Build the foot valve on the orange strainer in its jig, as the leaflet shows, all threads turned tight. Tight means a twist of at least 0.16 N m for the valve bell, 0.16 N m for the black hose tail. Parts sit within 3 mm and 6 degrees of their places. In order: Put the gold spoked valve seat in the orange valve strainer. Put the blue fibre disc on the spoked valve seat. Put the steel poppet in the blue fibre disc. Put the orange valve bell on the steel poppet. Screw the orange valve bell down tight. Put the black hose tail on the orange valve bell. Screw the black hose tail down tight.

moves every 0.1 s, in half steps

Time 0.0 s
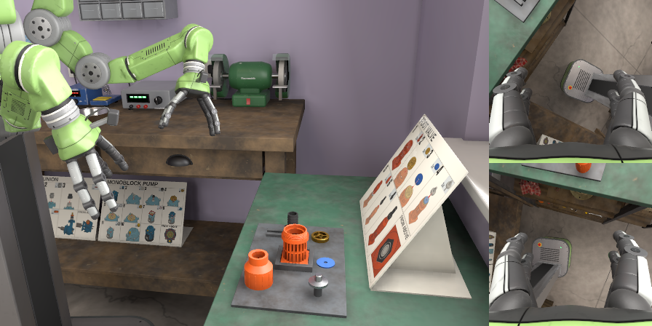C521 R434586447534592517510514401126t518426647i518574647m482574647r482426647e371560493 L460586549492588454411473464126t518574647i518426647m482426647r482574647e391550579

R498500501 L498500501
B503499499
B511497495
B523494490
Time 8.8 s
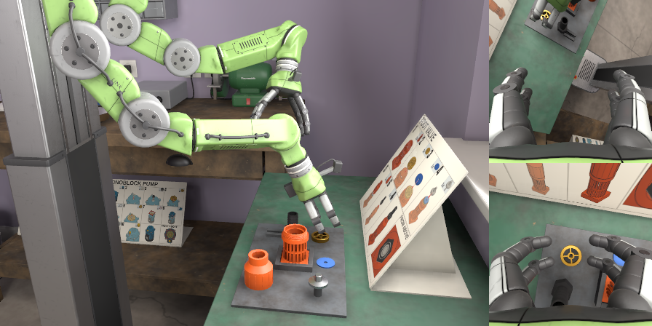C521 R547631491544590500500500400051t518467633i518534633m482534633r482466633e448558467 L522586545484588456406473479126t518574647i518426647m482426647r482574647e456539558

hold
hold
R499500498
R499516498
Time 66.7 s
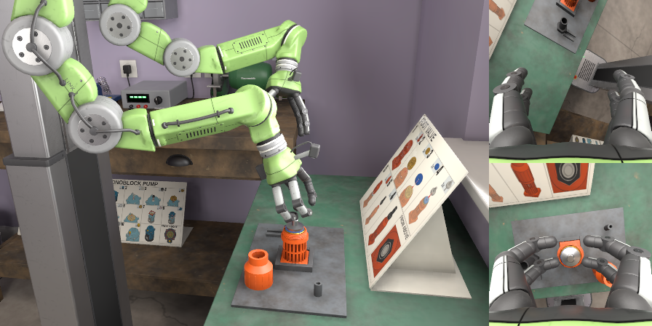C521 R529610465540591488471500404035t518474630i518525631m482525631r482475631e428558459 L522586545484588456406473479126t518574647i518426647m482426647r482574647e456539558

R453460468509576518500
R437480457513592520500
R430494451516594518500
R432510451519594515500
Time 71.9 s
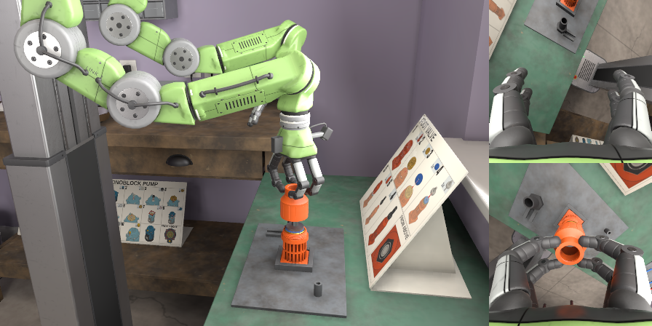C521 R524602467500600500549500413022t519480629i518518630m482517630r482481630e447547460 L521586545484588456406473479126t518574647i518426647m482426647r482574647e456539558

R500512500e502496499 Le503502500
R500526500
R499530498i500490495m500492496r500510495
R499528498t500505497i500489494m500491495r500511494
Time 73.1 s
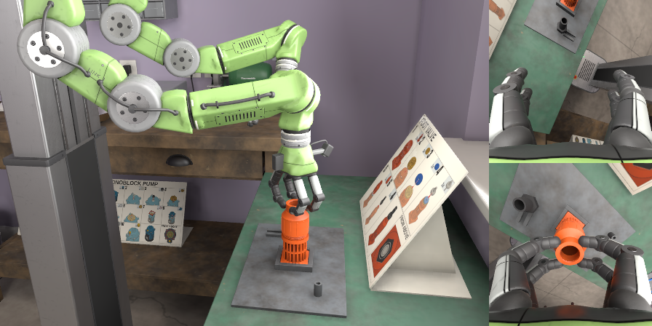C521 R524611467500600500547500412022t518480630i518519630m482517630r482481630e447549460 L521586545484588456406473479126t518574647i518426647m482426647r482574647e456540558

R497502500500594500500
R497502500500614500500
R500502500500618500500
R499502498500618500500
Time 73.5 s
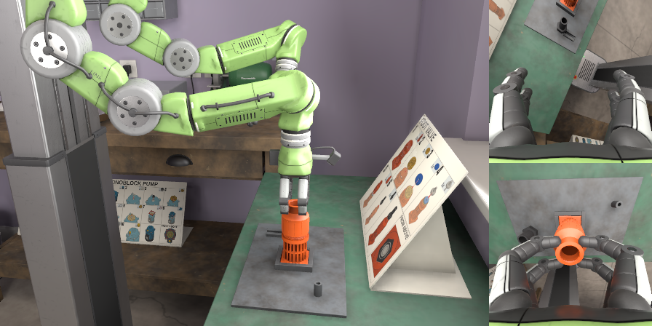C521 R525611467500600500471500404022t519480629i518519630m482517629r482481630e448551460 L521586545484588456406473479126t518574647i518426647m482426647r482574647e456540558

R497502500500618500500
R499502498500618500500
R499502498500618500500
R499502498500618500500
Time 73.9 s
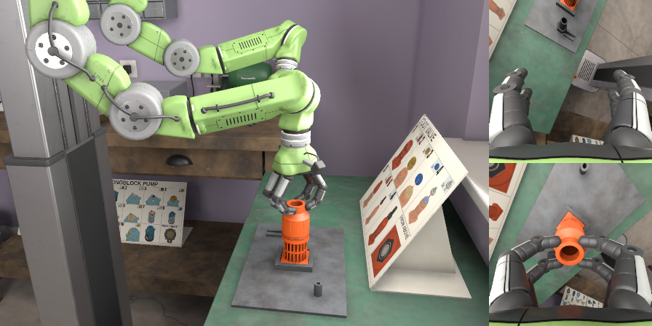C521 R525611467500600500407500462022t519480630i518518630m482517629r482481630e448553460 L521586545484588456406473479126t518574647i518426647m482426647r482574647e456540558

R498502497500618500500
R498502497500618500500
R498502497500620500500
R499502498500618500500
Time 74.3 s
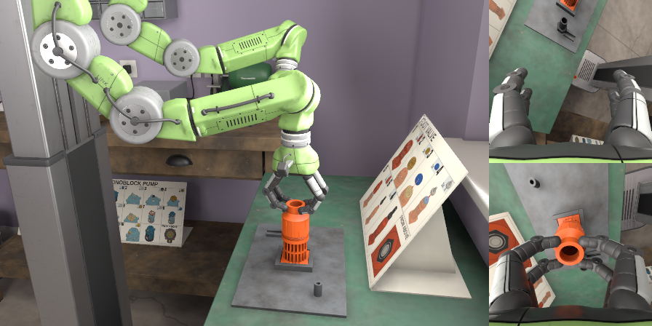C521 R525611467500600500407500538022t519480630i518519630m482517629r482481630e448555460 L521586545484588456406473479126t518574647i518426647m482426647r482574647e456540558

R499502498500618500500
R498502497501618502500
R498502497500618500500
R496504498500618500500
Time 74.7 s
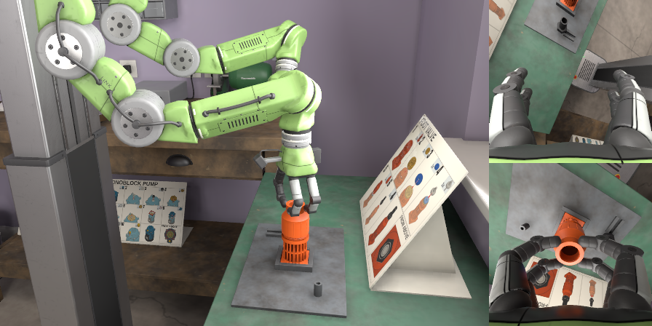C521 R525611467500600500482500598022t519480630i518518630m482517629r482481630e448556460 L522586545484588456406473479126t518574647i518426647m482426647r482574647e456540558

R496504498500618500500
R496502498500618500500
R496502498500620500500
R496502498500620500500
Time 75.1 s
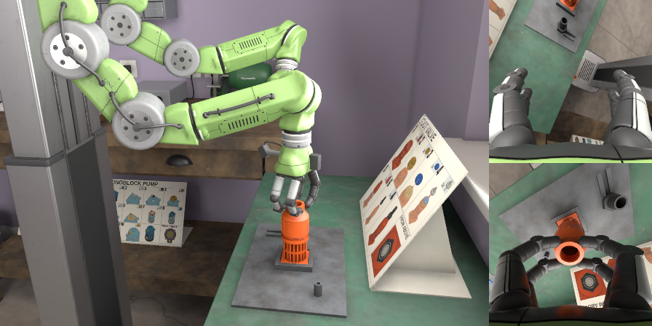C521 R525611467500600500557500582022t519480629i518519630m482517629r482481630e448558460 L522586545484588456406473479126t518574647i518426647m482426647r482574647e456540558

R496502498500618500500
R496502498500618500500
R496502498502610499500
R494502499502568499500
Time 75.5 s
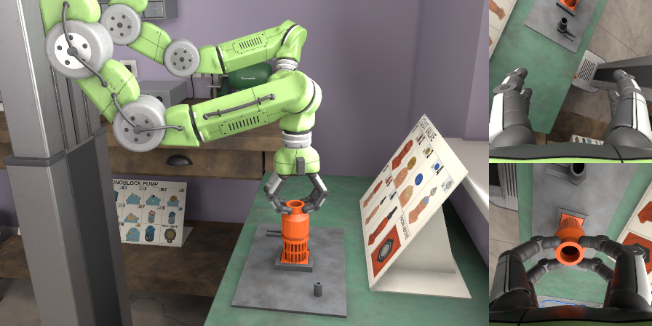C521 R525611467500600500600500499022t519480629i518518630m482517629r482481630e448559460 L522586545484588456406473479126t518574647i518426647m482426647r482574647e456540558

R494502499500524500500
hold
R497502500
R497498500
R497498500
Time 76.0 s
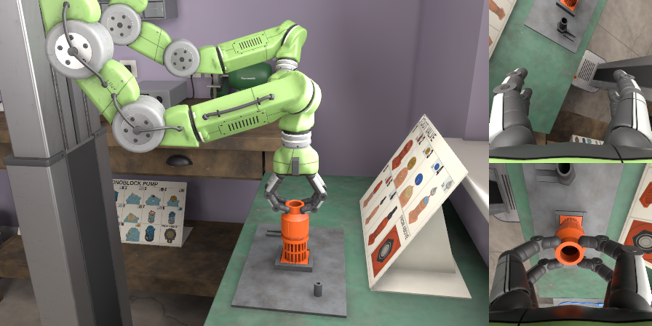C521 R525611467500600500599500488022t519480630i518518630m482517629r482481630e448559460 L522586545484588456406473479126t518574647i518426647m482426647r482574647e456540558

Rt499507496i501487493m501489495r501513493
hold
Rt500506497i501489495m501491496r501511495
R497500500t500503498i500495498m500496498r500505498
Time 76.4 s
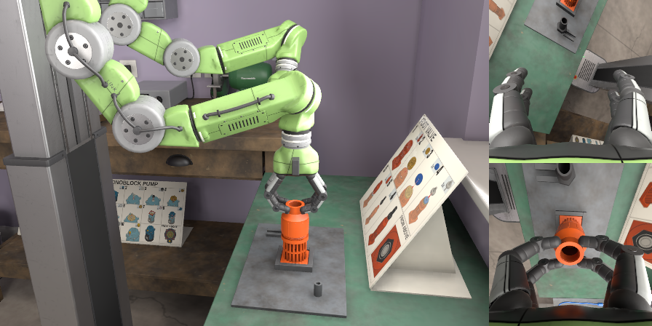C521 R525611467500600500599500488022t519480630i518519630m482517630r482481630e448559460 L522586545484588456406473479126t518574647i518426647m482426647r482574647e456540558

R497502500t501500500i500501500m500500499r500499500
R497504500500502500500t500499500m500501500
R497502500500498500500t500498500i500502500m500502500r500498500
R497500500500460500500t500497500i500503500m500503500r500497500
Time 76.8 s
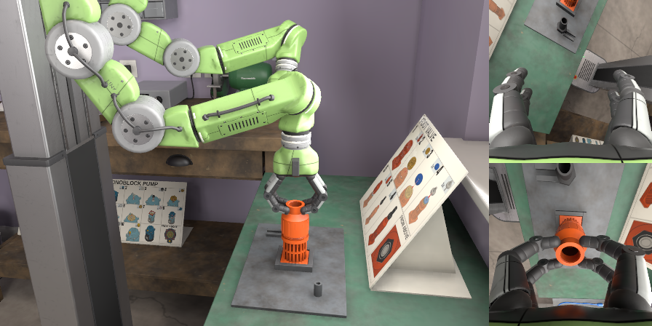C521 R525612467500600500599500489024t519479630i518520630m482518629r482481630e448559460 L521586545484588456406473479126t518574647i518426647m482426647r482574647e456540558

R497500500500414500500t500497500i500503500m500503500r500497500
R497500500500390500500
R497498500500384500500
R497498500500384500500m500502500
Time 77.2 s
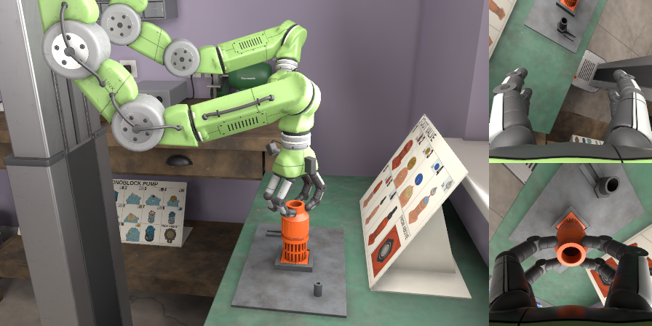C521 R524612467500600500573500568030t519476630i518523630m482521629r482478630e448558460 L522586545484588456406473479126t518574647i518426647m482426647r482574647e456540558

R500498500500384500500m500502501
R500500500500384500500m500502501
R497500500500382500500t500500501r500499501
R497498500500382500500i500501501
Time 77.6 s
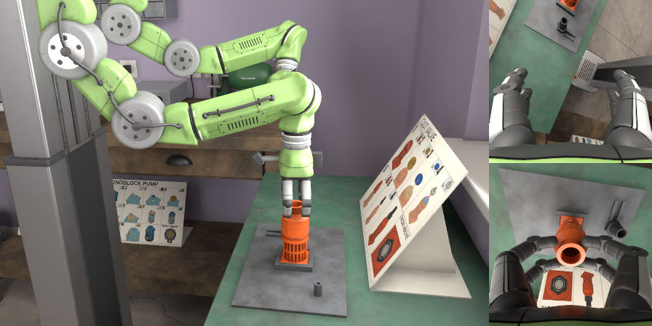C521 R524612467500600500493500600030t519476630i518523630m482523630r482477630e448557460 L522586545484588456406473479126t518574647i518426647m482426647r482574647e456540558

R499498498500384500500t499500501
R499500498500384500500
R497500500500382500500
R497498500502382499500
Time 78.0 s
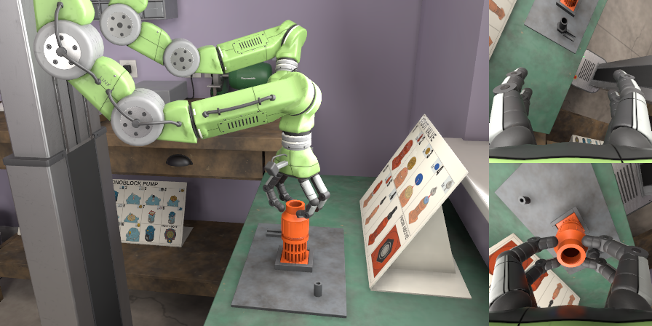C521 R524612467500600500418500557031t518476631i518523631m482523630r482477631e448555460 L522586545484588456406473479126t518574647i518426647m482426647r482574647e456540558

R497498500502384499500
R497498500499384498500
R500498500499382498500
R497500500500384500500
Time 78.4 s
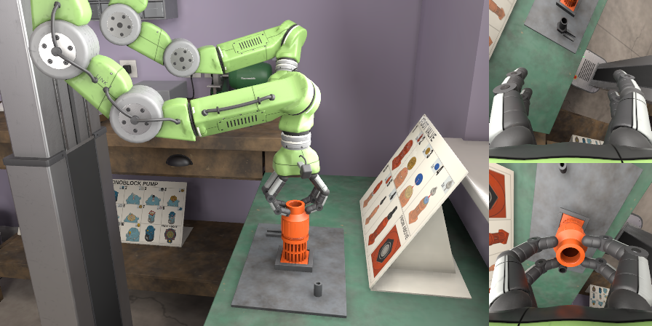C521 R525612467500600500404500472031t518476631i518523631m482523630r482477631e448554460 L521586545484588456406473479126t518574647i518426647m482426647r482574647e456540558

R499498498500384500500
R499498498500384500500
R497500500500384500500
R497500500500384500500
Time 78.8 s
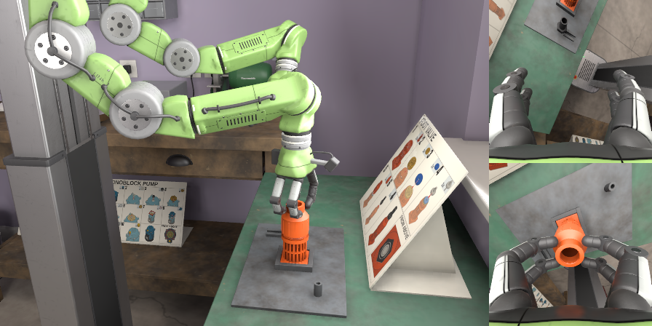C521 R524612467500600500460500408031t518476631i518523631m482523630r482477631e448552460 L522586545484588456406473479126t518574647i518426647m482426647r482574647e456540558

R497498500502384499500
R497498500502382499500
R499498498500386500500
R499500498500424500500
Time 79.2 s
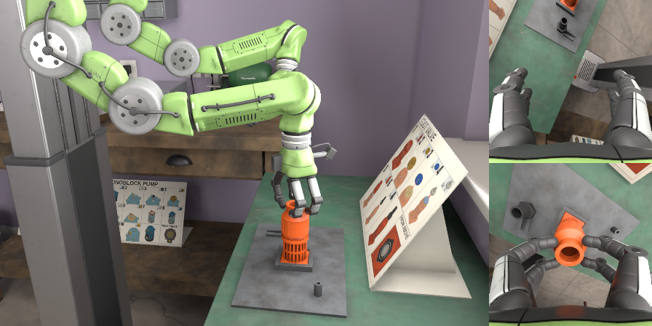C521 R525612467500600500542500409031t518476631i518523631m482523630r482477631e448550460 L521586545484588456406473479126t518574647i518426647m482426647r482574647e456540558

R498500501500470500500
R497498500500494500500
hold
hold
R498498501t500502500i500498500m500499501r500502500
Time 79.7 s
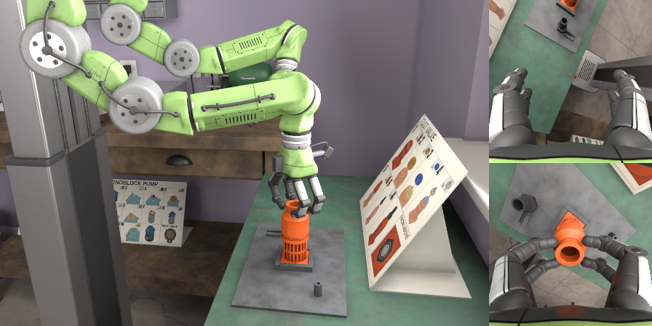C521 R524612467500600500548500412031t518476631i518523631m482523630r482477631e448550460 L522586545484588456406473479126t518574647i518426647m482426647r482574647e456540558

R498498501500502500500t500506500i500495500m500495501r500505500
R498498501i500495500m500495500
R498498501500510500500i500495500m500495500r500505500
R497498500500550500500t500499499i500498499m500498499r500502499
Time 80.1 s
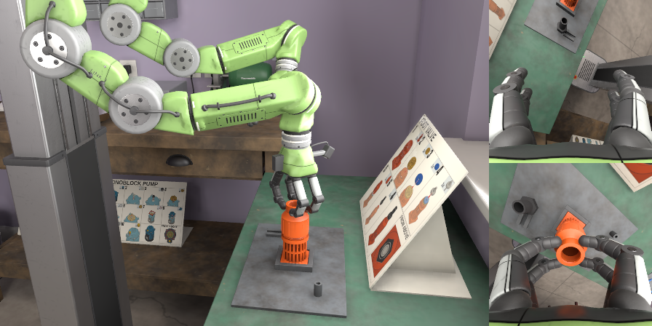C521 R525612467500600500540500408022t518481631i518519631m482519631r482482631e448550460 L522586545484588456406473479126t518574647i518426647m482426647r482574647e456540558

R497498500500594500500t500502498i500494497m500494497r500505497
R497498500500614500500t500505496i500491494m500490494r500509494
R500498500499618498500t500506497i500489494m500488494r500512494
R500498500499616498500t500507496i500487493m500487493r500513493
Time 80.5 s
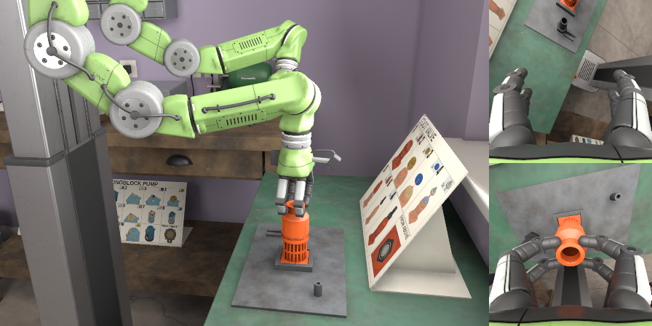C521 R525612467500600500468500405021t518481630i518518630m482518630r482481630e448552460 L522586545484588456406473479126t518574647i518426647m482426647r482574647e456540558

R497498500500616500500
R497498500500618500500
R497498500500618500500
R497498500500618500500
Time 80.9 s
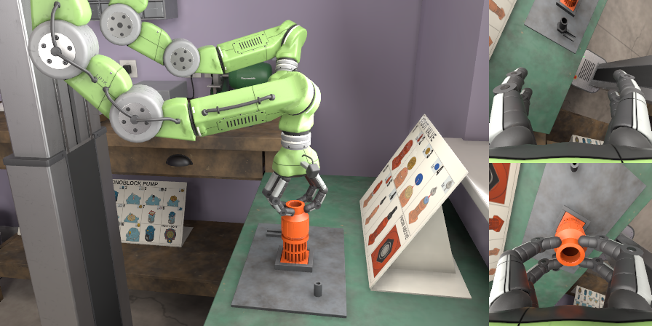C521 R524612467500600500403500476021t518481630i518518630m482518630r482481630e448554460 L522586545484588456406473479126t518574647i518426647m482426647r482574647e456540558

R499498498500616500500
R499498498500616500500
R497498500498616501500
R497498500498618501500
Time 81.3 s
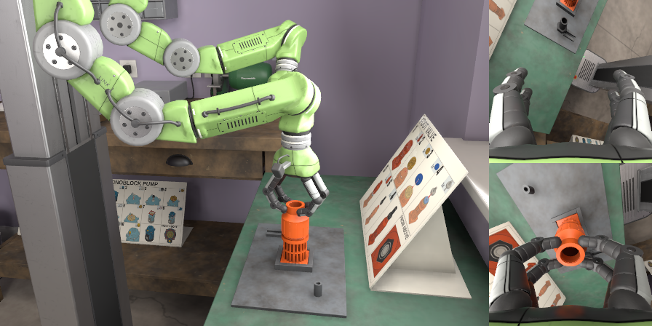C521 R525612467500600500420500560021t518481630i518518630m482518630r482481630e448555460 L522586545484588456406473479126t518574647i518426647m482426647r482574647e456540558

R498498501500618500500
R497498500500616500500
R497498500500616500500
R497498500500618500500
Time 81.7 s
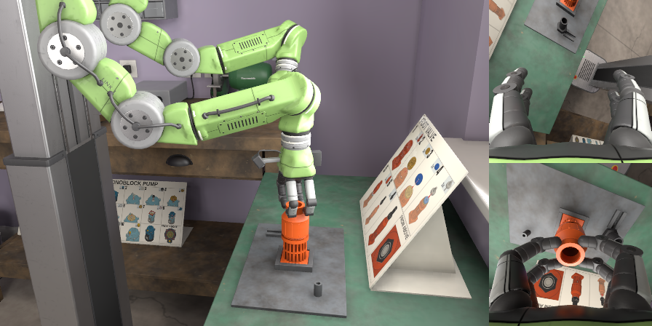C521 R525612467500600500496500600021t518481630i518518630m482518630r482481630e448557460 L522586545484588456406473479126t518574647i518426647m482426647r482574647e456540558

R497498500500618500500
R497498500500618500500
R497498500500616500500
R497498500500616500500
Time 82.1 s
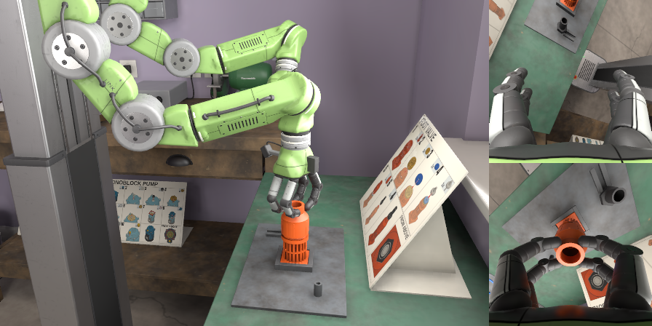C521 R524612467500600500576500566021t518481630i518518630m482518630r482481630e448558461 L522586545484588456406473479126t518574647i518426647m482426647r482574647e456540558

R499498498500618500500
R499498498500616500500
R497498500500608500500
R497498500502568499500
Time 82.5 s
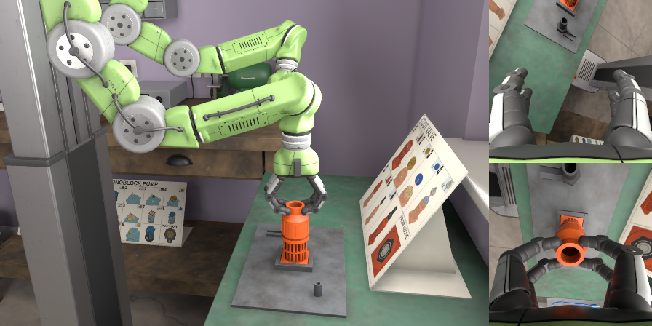C521 R525612467500600500600500490021t518481630i518518630m482518630r482481630e448559461 L522586545484588456406473479126t518574647i518426647m482426647r482574647e456540558

R497498500502524499500
R497498500500504500500t500506497i500489494m500489495r500511495
Rt500504498i500491495m500491496r500509496
Rt500503498i500493496m500493497r500507497
Rt500501499i500498499m500498499r500503499
Rt500499500i500501500m500501500r500499500
